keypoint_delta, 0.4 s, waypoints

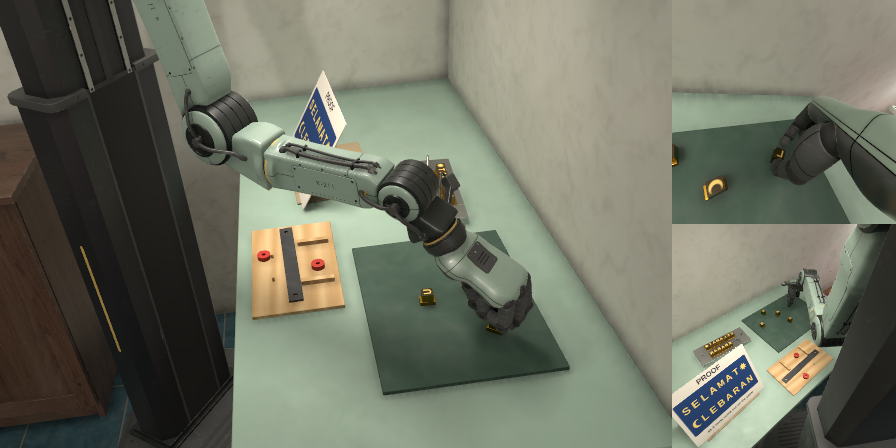R 194 715 768, 9 98 15, 81 2 -59, 14, tips 19 33 148, 20 79 150, 8 52 89, -13 49 79. Base. Camera 757, -5 56 83, 100 8 0

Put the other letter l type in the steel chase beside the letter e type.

R500506500512499492489499508t500507500i501492500m500500500r500500500 B500500500
